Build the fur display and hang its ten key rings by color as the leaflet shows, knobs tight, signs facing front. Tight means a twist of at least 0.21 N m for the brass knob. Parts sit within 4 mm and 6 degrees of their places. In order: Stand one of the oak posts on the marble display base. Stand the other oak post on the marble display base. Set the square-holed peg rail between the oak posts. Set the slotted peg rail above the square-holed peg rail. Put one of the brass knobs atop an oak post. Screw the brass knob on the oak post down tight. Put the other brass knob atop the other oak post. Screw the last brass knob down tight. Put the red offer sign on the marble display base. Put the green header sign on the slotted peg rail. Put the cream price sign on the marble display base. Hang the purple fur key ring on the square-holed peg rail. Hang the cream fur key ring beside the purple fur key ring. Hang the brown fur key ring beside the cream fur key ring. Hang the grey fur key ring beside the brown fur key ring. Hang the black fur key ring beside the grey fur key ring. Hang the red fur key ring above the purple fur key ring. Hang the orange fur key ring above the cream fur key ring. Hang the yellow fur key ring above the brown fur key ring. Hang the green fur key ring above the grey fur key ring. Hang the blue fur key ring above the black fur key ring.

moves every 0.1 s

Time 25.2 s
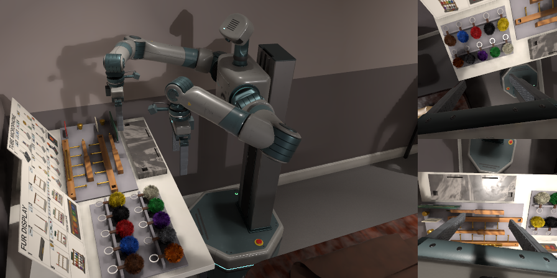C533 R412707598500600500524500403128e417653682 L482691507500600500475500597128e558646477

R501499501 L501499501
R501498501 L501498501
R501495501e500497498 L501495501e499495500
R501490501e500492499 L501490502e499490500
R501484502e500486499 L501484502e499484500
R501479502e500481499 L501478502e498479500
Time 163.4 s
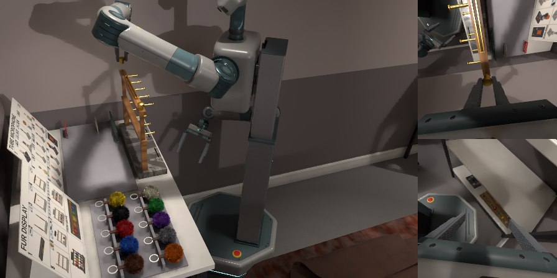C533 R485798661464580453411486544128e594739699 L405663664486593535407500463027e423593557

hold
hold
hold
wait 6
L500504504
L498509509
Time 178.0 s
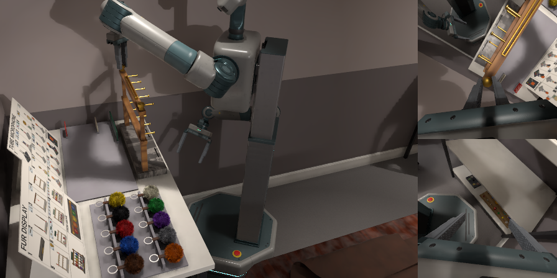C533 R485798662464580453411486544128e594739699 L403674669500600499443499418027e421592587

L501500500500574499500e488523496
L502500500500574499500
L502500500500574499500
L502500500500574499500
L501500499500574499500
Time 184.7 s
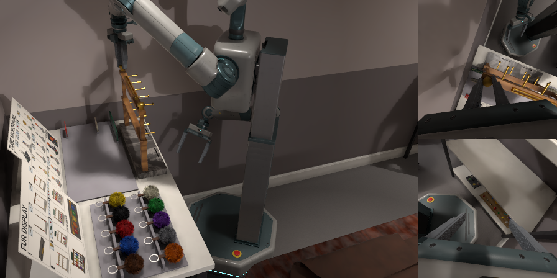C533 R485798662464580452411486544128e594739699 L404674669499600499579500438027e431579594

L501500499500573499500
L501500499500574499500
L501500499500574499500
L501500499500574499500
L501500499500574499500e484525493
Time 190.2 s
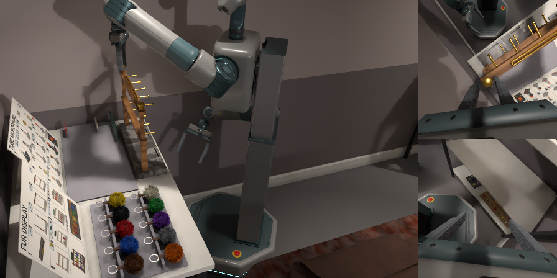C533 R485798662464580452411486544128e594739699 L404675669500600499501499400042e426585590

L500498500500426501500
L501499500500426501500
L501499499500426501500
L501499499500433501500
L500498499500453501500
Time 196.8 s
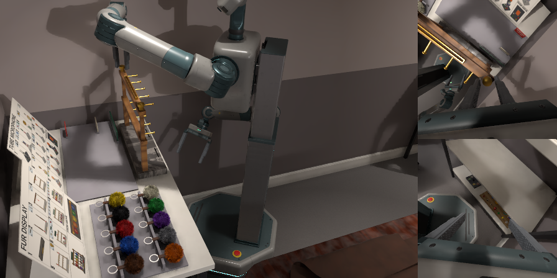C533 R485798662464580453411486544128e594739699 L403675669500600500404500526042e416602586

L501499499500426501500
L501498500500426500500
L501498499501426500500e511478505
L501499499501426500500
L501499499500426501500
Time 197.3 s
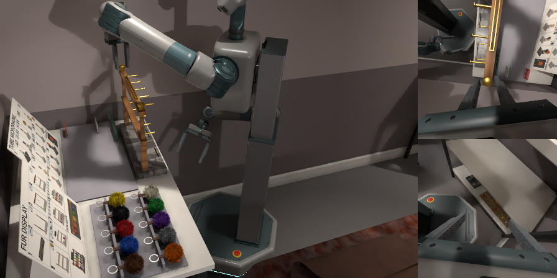C533 R485798662464580452411486544128e594739699 L403675669500600500426500432042e421593587

L501499499500426501500
L501499499500426501500
L501498499500426501500e518476511
L501499499500426500500
L501499499500426500500
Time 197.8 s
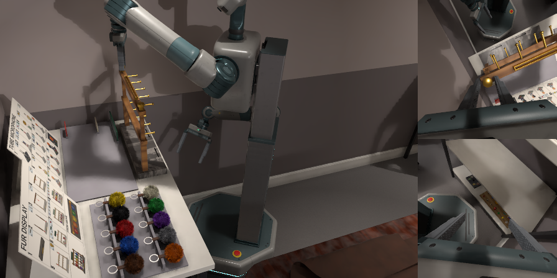C533 R485798662464580452411486544128e594739699 L404675669500600499518499402042e427584591

L500499500500426501500
L500498500500426501500e523475518
L500498499500431501500
L501498499500451500500
L501499499500472500500
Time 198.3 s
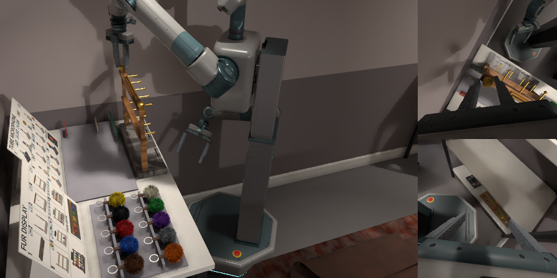C533 R485798662464580452411486544128e594739699 L404675669500600499590500457042e435575597

hold
hold
hold
hold
L502499499500501500460
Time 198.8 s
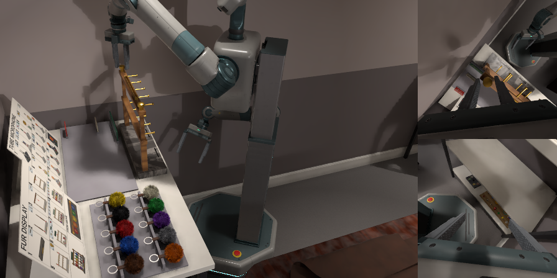C533 R485798662464580452411486544128e594739699 L403675669500600499594500466042e436574598

L501499499500501500460
L501499499500500500473
hold
L501499499500505500500
L501499499500524500500
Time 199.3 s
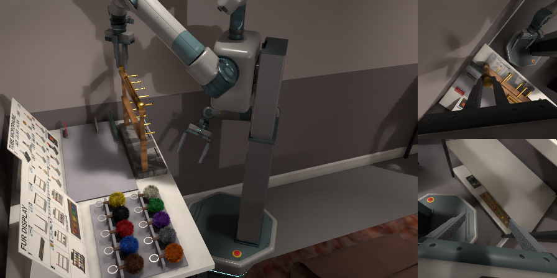C533 R485798662464580452411486544128e594739699 L403675669500600499593500464027e436574598

L501499499500545500500
L501499499500561500500
L501499499500568500500
L501499499500571499500
L501499499500572499500
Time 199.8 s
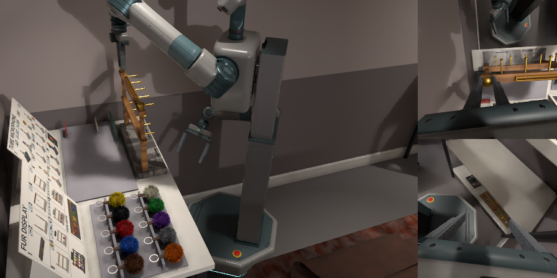C533 R485798662464580453411486544128e594739699 L404675669499600499545500411027e429581592

L501499500500572499500e481525488
L501499500500572499500
L501499500500572499500
L501499500500572499500
L501499500500572499500e486523494
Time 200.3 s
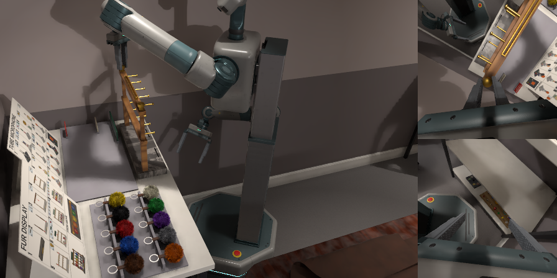C533 R485798661464580453411486544128e594739699 L404675669500600499450499413027e422591588

L501499500500572499500
L501499500500572499500
L502500500500572499500
L502500500500572499500e490521496
L502500500500572499500
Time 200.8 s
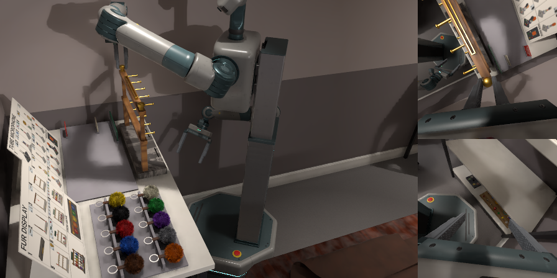C533 R485798661464580453411486544128e594739699 L403675669499600499400499503027e418599586

L502500500500572499500
L502500500500572498500
L502500500500572498500e492519499
L501500500499572499500
L501500499499572499500
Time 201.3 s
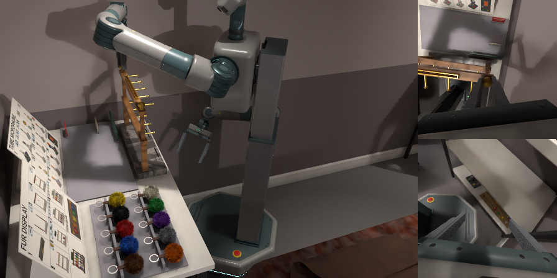C533 R485798662464580453411486544128e594739699 L403675669499600500439500579027e415606585

L502500499499572499500
L502500499499572499500
L502500499499572499500
L501500498499573499500e495516502
L501500498500570500500
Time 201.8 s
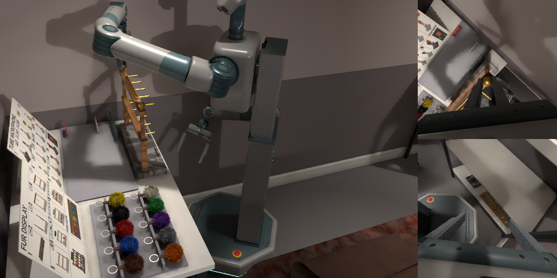C533 R485798662464580452411486544128e594739699 L403675669500600500540500592028e412613585

L501500498500556500500
L501500499500540500500
L501500500500525500500
L501500500500515500500
hold
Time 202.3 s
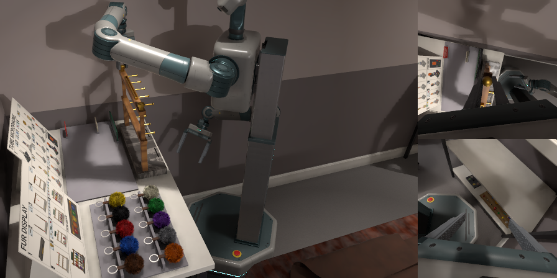C533 R485798662464580452411486544128e594739699 L403675669500600500576500565027e411616585

hold
hold
hold
L501500499500508500500
L501500499500514500500
L501500499500518500500
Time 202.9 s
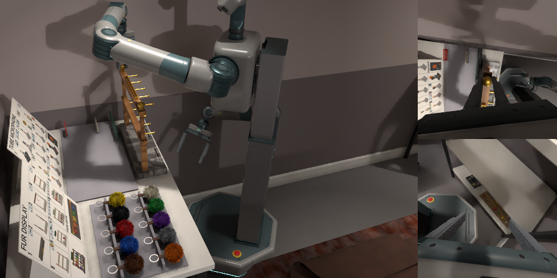C533 R485798662464580453411486544128e594739699 L403675669500600500581500559027e411617585

L501500499500518500500
L501500500500515500500
L501500500500511500500
L501499500500507500500
hold
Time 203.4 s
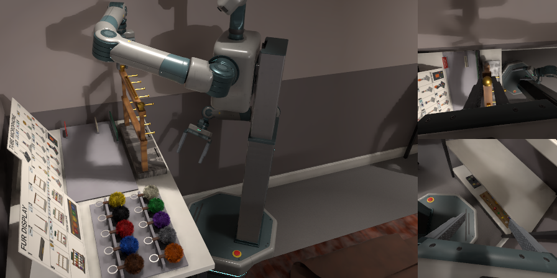C533 R485798662464580453411486544128e594739699 L403675669500600499590500545027e411618585

hold
hold
L501499500500501500540
L501499500500501500540
L501499500500501500540
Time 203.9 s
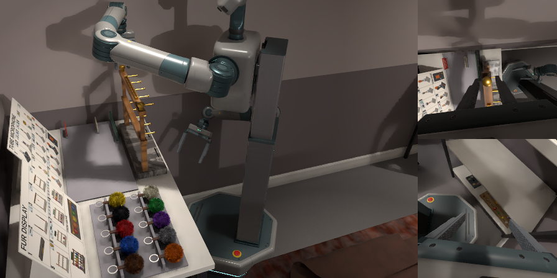C533 R485798662464580453411486544128e594739699 L403675669500600499590500543062e411618586

L501499499500501501534
hold
hold
L501498499
L501491500e502493500
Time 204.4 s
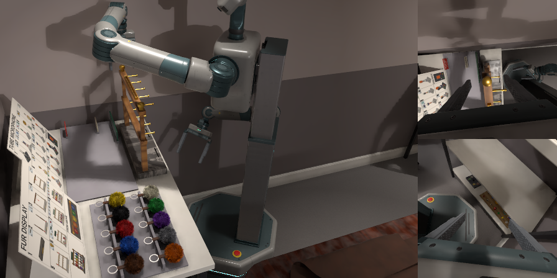C533 R485798662464580453411486544128e594739699 L403675669500600499591501542096e411618585

L501482499
L501473498501499499500
L501470495502497496500
L499477487505491491500
L497488479509485484500
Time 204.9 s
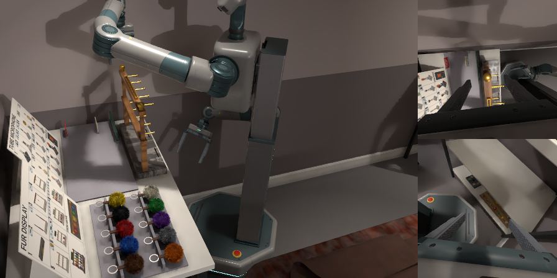C533 R485798662464580452411486544128e594739699 L403666668503600501589497545096e412614584

L494497472513478478500
L493500469516473474500
L493499469517470472500
L492497471517468471500e501536435
L491494474517467471500
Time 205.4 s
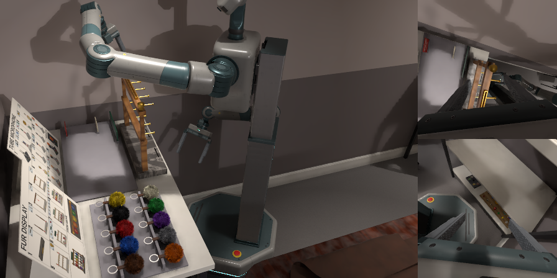C533 R485798661464580453411486544128e594739699 L401666657530591528561459568096e410626562

L489492477516467471500
L486491480516466472500
L483490481516466472500
L480489483516466472500
L477488484516466472500
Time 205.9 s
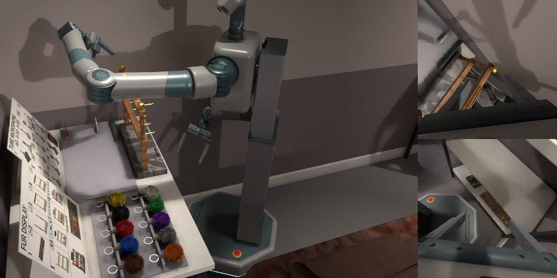C533 R485798661464580453411486544128e594739699 L395663648540567563506430571096e415640539

L474487485516466472500e521529452
L471488486515466472500e523525454
L467488486515466472500
L464490487515466472500
L460492487515466472500
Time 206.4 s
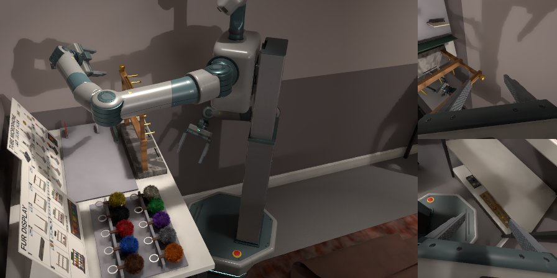C533 R485798661464580453411486544128e594739699 L383658643523538590450426544096e423650521

L458494487516466472500
L456497487516466472500
L454499487516466471500
L453504487516467471500
L452508487516467470500
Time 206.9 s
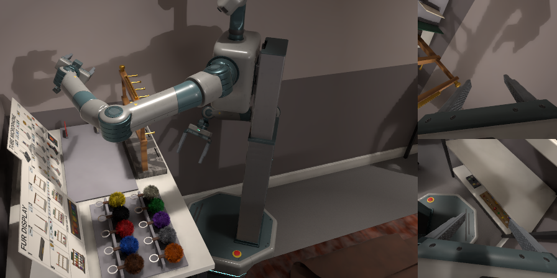C533 R485798661464580453411486544128e594739699 L365658637489515598414449498096e431657511

L451514488516468470500
L451519489516468470500
L452527491516469469500
L454533493516469468500
L456541496515470467500
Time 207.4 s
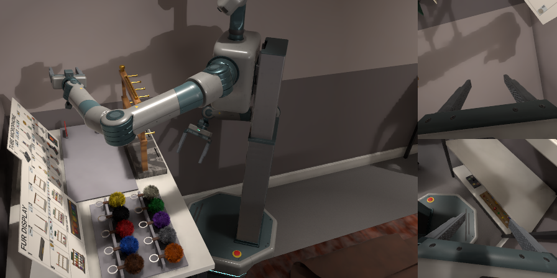C533 R485798661464580453411486544128e594739699 L345666633452506588412493453096e433659509

L459549499514471466500e482490522
L463559503511472465500e477489530
L468568507509473464500e474489536
L475577512506474462500e471485543
L482583515502475462500
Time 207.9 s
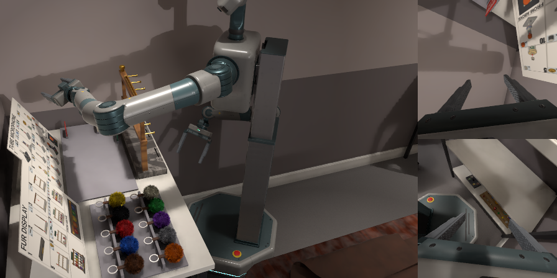C533 R485798661464580453411486544128e594739699 L331689633429522567443540428096e425655520

L490585518498477463500
L498585518493479464500
L504578516488481467500
L508570513484484470500
L509559510480485474500e478469580
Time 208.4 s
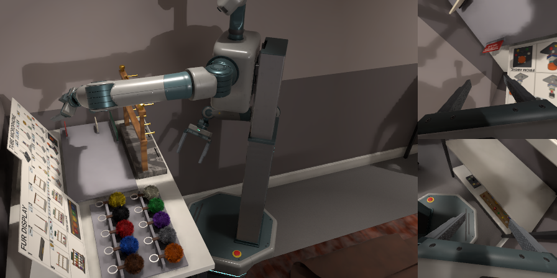C533 R485798661464580453411486544128e594739699 L328722640433559544488550414096e413646544

L509551508478486477500e484482576
L509541507476486479500e488492578
L508534507475486481500e492498583
L505523509475484482500e496506590
L502514513475482484500
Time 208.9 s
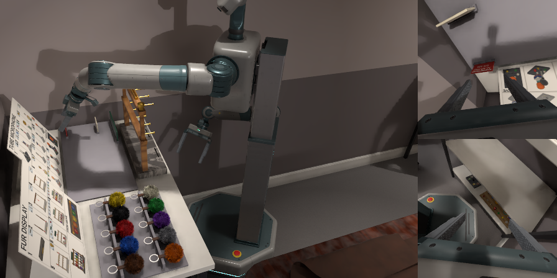C533 R485798661464580453411486544128e594739699 L330739643448585509517521404096e407641575

L501507516481482487500
L501505517487485490500
L501502512
L502501506497495498500
hold
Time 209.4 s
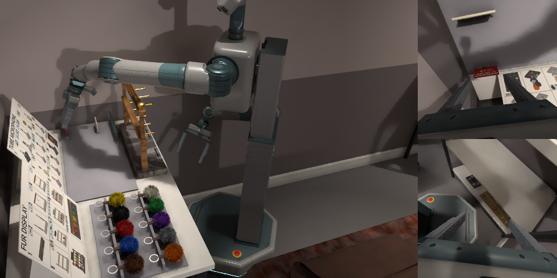C533 R485798662464580452411486544128e594739699 L329742648461591485536500407096e409648599

L501500500500499500500
hold
hold
hold
hold
L501503499500499501500
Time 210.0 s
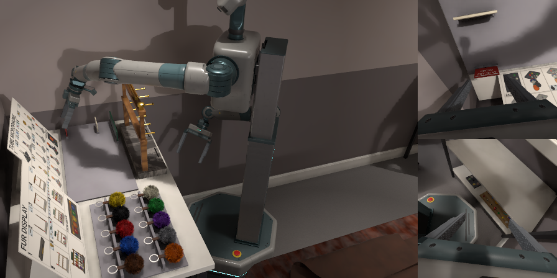C533 R485798662464580452411486544128e594739699 L329742648461591485536500407096e410649600

L501509499
L501517500
L500521500500499500500
L500520500
L500516500
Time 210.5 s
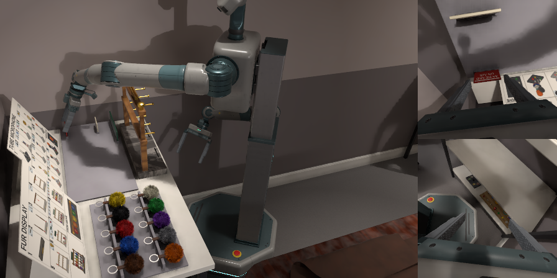C533 R485798662464580453411486544128e594739699 L329748648461591484538500407096e410654602

L501509500
hold
hold
hold
L501499499500500500460
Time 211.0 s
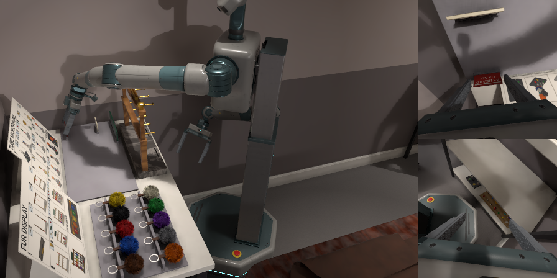C533 R485798662464580453411486544128e594739699 L329751648461591484538500407096e411656603

L501499499500500500460
L501499499500500500460
L501499500500500500490
L501499499500500500490
L501499499500500500490
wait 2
L501497499
L501491499
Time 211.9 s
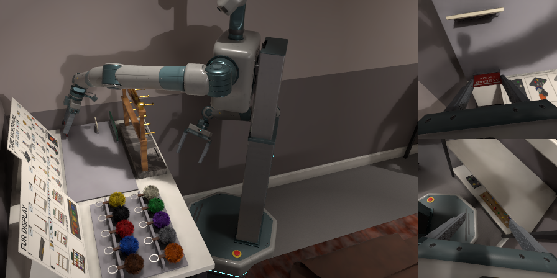C533 R485798662464580452411486544128e594739699 L329751648461591484538500407079e411656603

L501481500
L504464501e497472494
L508449503
L513433506501500501500
L519424508502499501500e498443482
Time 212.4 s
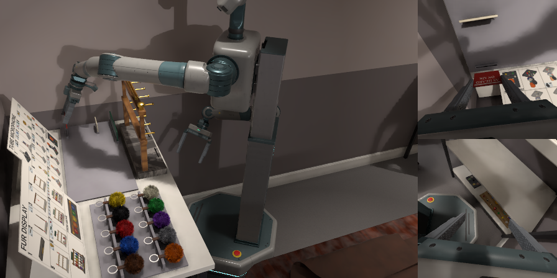C533 R485798662464580452411486544128e594738699 L331734650460590484538501407079e409645600

L523418510503499502500e501438481
L526416511503499503500e504438484
L527415512504500503500e507439484
L528415513504500503500
L529416514505499504500
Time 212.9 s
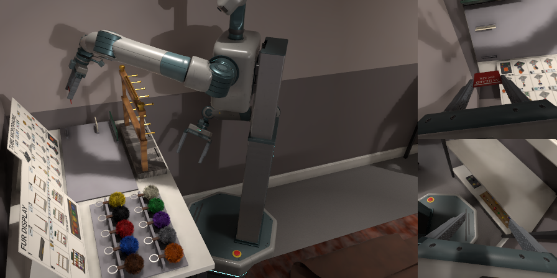C533 R485798662464580452411486544128e594739699 L341702654456589489538507408079e411620592

L530417514505499504500e515447488
L532417515505499504500e517449490
L535418515505500504500e519449491
L541421517505500504500e521452492
L546426517505500504500e523453495
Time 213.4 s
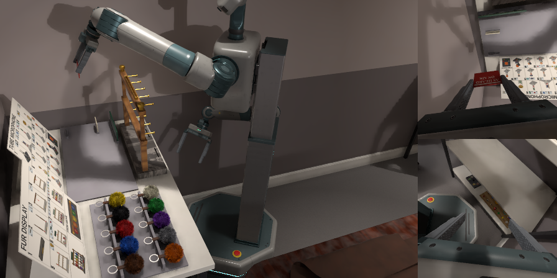C533 R485798662464580452411486544128e594739699 L354670661450587495538516409079e418599587

L553432518504499504500
L559439519503499503500
L567449520
L573460520501500501500e526464509
L578474519500500500500e526467513
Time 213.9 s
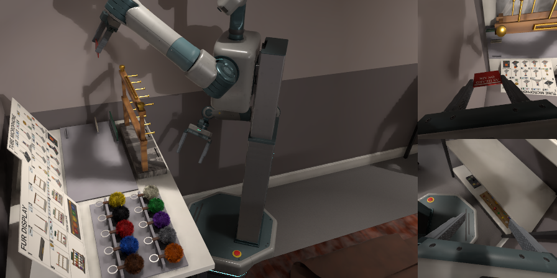C533 R485798662464580452411486544128e594739699 L378649669447585498538521410079e428582587

L582486518499500499500e525471517
L583502515498500498500e522478521
L582515511497500497500e518484524
L576530505496500496500e513492525
L570542499495500496500e507499526
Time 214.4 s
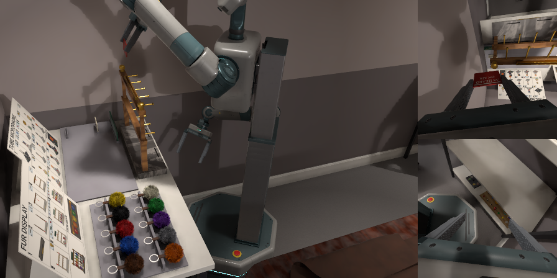C533 R485798662464580452411486544128e594739699 L409652675448585495538518409079e437573595

L560556492494500495500e501508527
L552566486494501494500e494516527
L542574480493501494500e488523526
L534578477493501493500e484530525
L527581474493500493500e481536525
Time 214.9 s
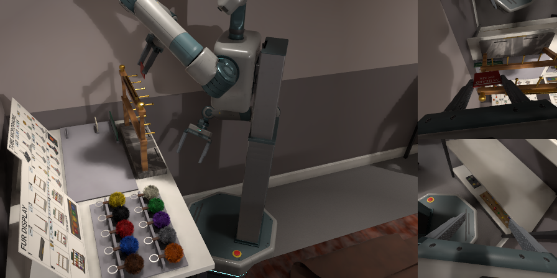C533 R485798662464580452411486544128e594739699 L426676670453588489538508408079e435578605

L521582472493500494500
L518582471493501494500
L516583472493501495500
L515583473494501495500e480553524
L514583474495501496500e482556524
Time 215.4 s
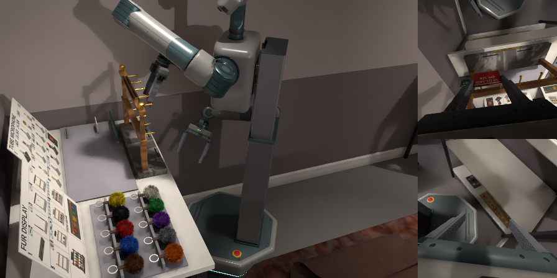C533 R485798662464580453411486544128e594739699 L433712659461590480537495407079e426596615

L513581477496501497500e484557523
L511576480e481565515
L508561486499500498500e481563505
L505545490e485552500
L503526495
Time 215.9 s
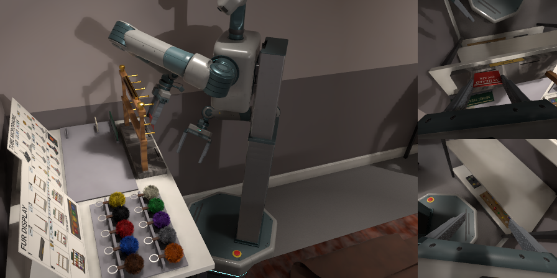C533 R485798662464580452411486544128e594739699 L437736653464590477537491407079e419620621

L502513497500500500500
hold
hold
hold
hold
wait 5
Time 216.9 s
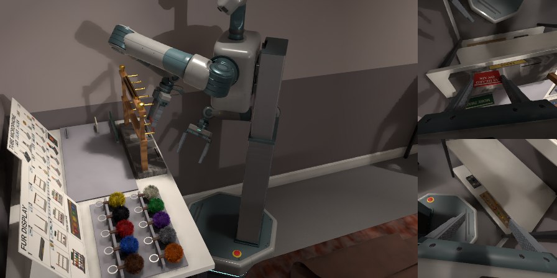C533 R485798662464580452411486544128e594739699 L437740652464590477537491407079e418624621

L495500497
L490502494
L485503492
L484505492500499500500
L487506493
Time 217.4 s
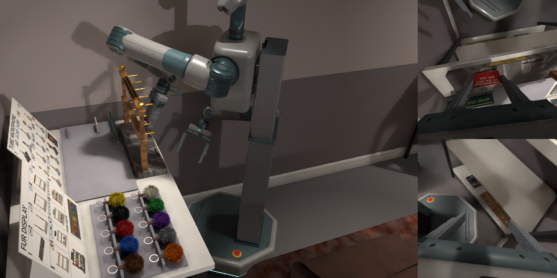C533 R485798662464580452411486544128e594739699 L433741650464590477537491408079e417624618

L493508496
L498509498501500501500
L500508499
L501506499
L501503499
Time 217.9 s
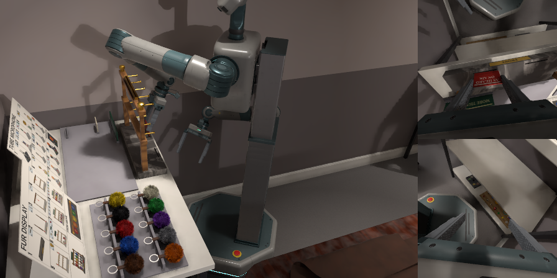C533 R485798662464580452411486544128e594739699 L431745650463590477537492408079e416627617

L501501499500500500500
hold
hold
L500499502
L499499503
L499501503502500501500
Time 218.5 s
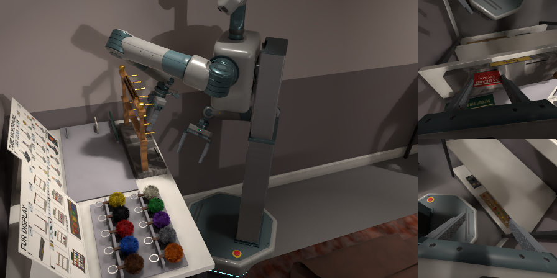C533 R485798662464580452411486544128e594739699 L431745651463590477537492408079e416627617

L500503502504500502500
L501506499506500502500
L501509497507500503500
L501512497506500502500
L501513498
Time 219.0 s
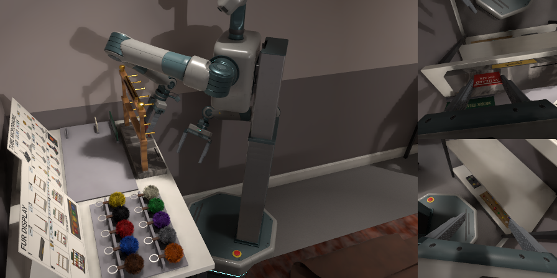C533 R485798662464580452411486544128e594739699 L431747650461590483537499407079e415630616

L501510498
L501505499
hold
hold
hold
L501499499500500500515
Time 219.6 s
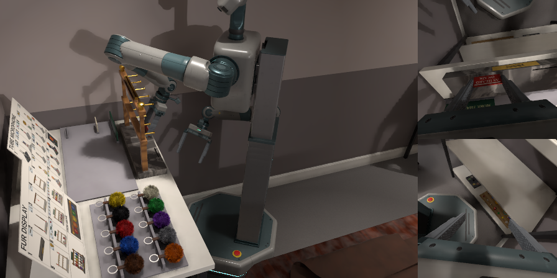C533 R485798662464580452411486544128e594739699 L431750650460591484537500407079e415632615

hold
hold
hold
L502495500
L504488501
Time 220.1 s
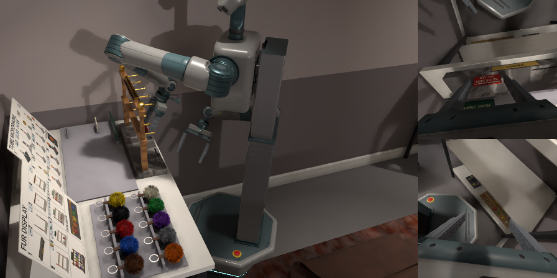C533 R485798662464580452411486544128e594739699 L431750650461591484537500407094e415632615

L508474502
L512458503
L514442504499500500500e510452499
L514429502498499499500e513440493
L512420501496498497500
